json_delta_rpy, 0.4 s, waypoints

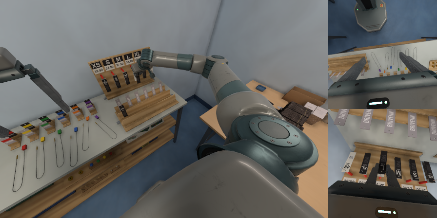R 816 -324 180, 70 0 -71, 0 100 0, 27. L 473 131 372, 0 0 -100, 0 100 0, 128. Base. Camera 119 -47 619, 53 -39 -75, -60 -80 0

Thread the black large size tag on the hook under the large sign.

{"right": {"position": {"x": 12.8, "y": -0.3, "z": -0.4}, "rotation": {"roll": -0.3, "pitch": 0.3, "yaw": -0.1}, "grip": 0.19}, "left": {"position": {"x": -0.1, "y": 0.5, "z": 0.0}, "rotation": {"roll": 0.0, "pitch": -0.1, "yaw": 0.0}}, "base": {"forward": 0.5, "left": -0.2, "turn_left": 0.0}}
